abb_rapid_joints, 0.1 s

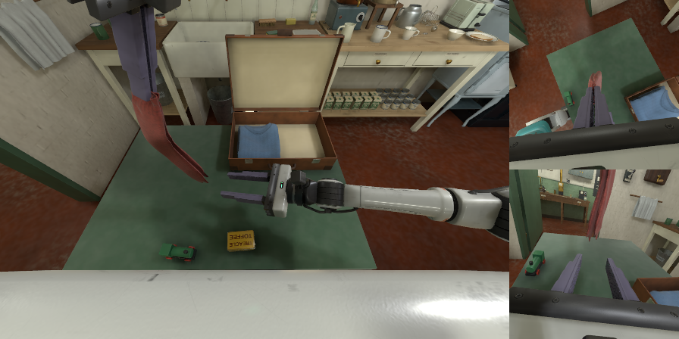R joints 54 45 -94 116 -153 0 -156, 381 71 142, 23 94 -24, 97 -23 4, 50. L joints 145 21 -113 99 124 -104 139, 392 168 419, 11 40 -91, 96 -27 0, 4. Torso joints 402. Base. Head 0 55. Camera 142 0 560, 57 0 -82, 0 -100 0
T_ROB_R: MoveAbsJ [54.0,45.5,-93.7,116.2,-152.7,0.0,-156.3], vmax, fine, tool0;
T_ROB_R: g_MoveTo 50.3;
T_ROB_L: MoveAbsJ [145.0,20.7,-113.0,99.3,123.9,-103.7,138.6], vmax, fine, tool0;
T_ROB_L: g_MoveTo 3.7;
Set_torso [401.6];
Set_base [0.0,0.0,0.0];
Set_head [0.0,55.0];

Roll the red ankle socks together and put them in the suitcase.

T_ROB_L: MoveAbsJ [144.6,19.0,-112.5,98.3,124.5,-103.7,139.5], vmax, fine, tool0;
T_ROB_L: g_MoveTo 0.0;
